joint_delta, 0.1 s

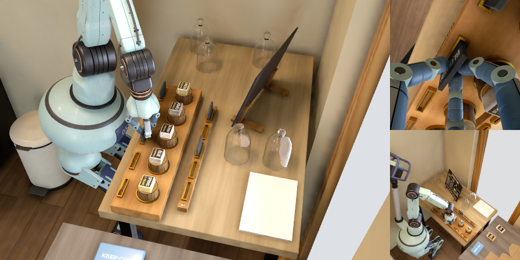R joints 47 -8 131 11 50 -54, 204 -215 67, 0 0 -100, 100 0 0, 9, tips 0 -17 146, 9 6 145, -9 6 145. Torso joints 149. Base. Camera 555 -1059 1013, -16 67 -72, 97 23 0

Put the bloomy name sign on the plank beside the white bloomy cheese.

R502483485495531506519t500494500i509504501m490506501 B500500500
